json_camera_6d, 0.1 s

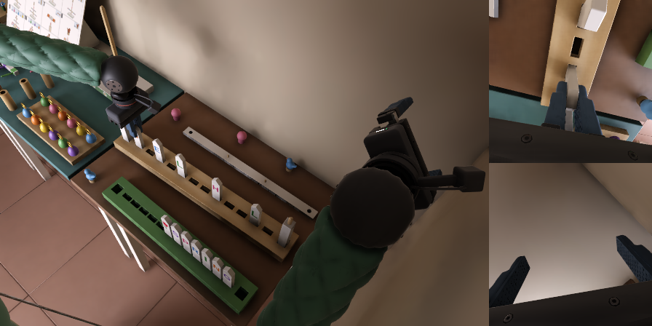R 262 -34 554, 59 -40 70, 43 89 14, 110. L -310 -92 1053, -5 58 82, -58 65 -49, 11. Camera 919, 5 -58 -82
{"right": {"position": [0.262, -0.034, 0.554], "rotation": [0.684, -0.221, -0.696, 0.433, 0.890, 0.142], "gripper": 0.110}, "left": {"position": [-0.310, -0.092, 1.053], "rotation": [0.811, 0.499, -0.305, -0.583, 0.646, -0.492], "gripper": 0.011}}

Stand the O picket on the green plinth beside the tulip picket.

{"right": {"position": [0.262, -0.034, 0.554], "rotation": [0.684, -0.221, -0.695, 0.433, 0.890, 0.143], "gripper": 0.110}, "left": {"position": [-0.309, -0.104, 1.034], "rotation": [0.811, 0.499, -0.306, -0.583, 0.646, -0.493], "gripper": 0.000}}
